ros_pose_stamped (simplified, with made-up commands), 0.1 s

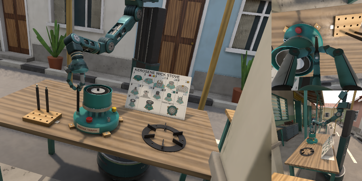R 592 216 219, 0 -1 -100, 1 -100 1, 12, tips 0 -14 151, 13 7 151, -13 7 151. Base. Camera 997 1070 595, -65 -67 -36, -74 66 12
pose: {position: {x: 0.5917, y: 0.2156, z: 0.2191}, orientation: {x: 1.000, y: 0.004, z: 0.001, w: 0.007}}
gripper: {position: 0.0125}
thumb: {thumb_x: 0.0000, thumb_y: -0.0141, thumb_z: 0.1507}
index: {index_x: 0.0126, index_y: 0.0072, index_z: 0.1510}
middle: {middle_x: -0.0130, middle_y: 0.0075, middle_z: 0.1508}
base: {forward: 0.0000, left: 0.0000, turn_left: 0.000}

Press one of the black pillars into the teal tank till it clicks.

pose: {position: {x: 0.5919, y: 0.2156, z: 0.2195}, orientation: {x: 1.000, y: 0.004, z: 0.001, w: 0.007}}
gripper: {position: 0.0108}
thumb: {thumb_x: 0.0000, thumb_y: -0.0132, thumb_z: 0.1502}
index: {index_x: 0.0115, index_y: 0.0060, index_z: 0.1508}
middle: {middle_x: -0.0126, middle_y: 0.0073, middle_z: 0.1504}
base: {forward: 0.0002, left: 0.0000, turn_left: 0.000}
